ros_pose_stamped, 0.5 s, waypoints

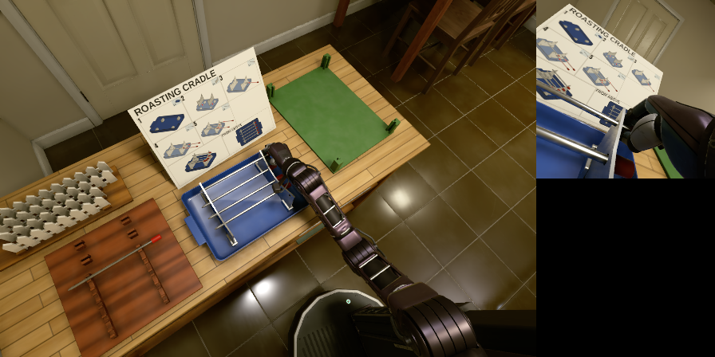R 173 -729 862, 25 -47 -85, 3 -87 49, 0, tips 14 39 101, 21 44 105, 5 40 102, -9 36 47, -18 35 43. Base. Camera 375 -308 1695, -20 -37 -91, -94 35 6
pose: {position: {x: 0.1734, y: -0.7288, z: 0.8617}, orientation: {x: 0.960, y: 0.048, z: 0.118, w: 0.250}}
gripper: {position: 0.0000}
thumb: {thumb_x: 0.0138, thumb_y: 0.0392, thumb_z: 0.1012}
index: {index_x: 0.0208, index_y: 0.0440, index_z: 0.1053}
middle: {middle_x: 0.0049, middle_y: 0.0395, middle_z: 0.1022}
ring: {ring_x: -0.0090, ring_y: 0.0363, ring_z: 0.0470}
little: {little_x: -0.0184, little_y: 0.0351, little_z: 0.0425}
base: {forward: 0.0000, left: 0.0000, turn_left: 0.000}

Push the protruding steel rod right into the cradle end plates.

pose: {position: {x: 0.1733, y: -0.7287, z: 0.8619}, orientation: {x: 0.959, y: 0.050, z: 0.126, w: 0.248}}
gripper: {position: 0.0204}
thumb: {thumb_x: 0.0130, thumb_y: 0.0229, thumb_z: 0.1045}
index: {index_x: 0.0200, index_y: 0.0560, index_z: 0.1052}
middle: {middle_x: 0.0048, middle_y: 0.0569, middle_z: 0.1049}
ring: {ring_x: -0.0089, ring_y: 0.0339, ring_z: 0.0520}
little: {little_x: -0.0179, little_y: 0.0335, little_z: 0.0467}
base: {forward: 0.0000, left: 0.0000, turn_left: 0.001}
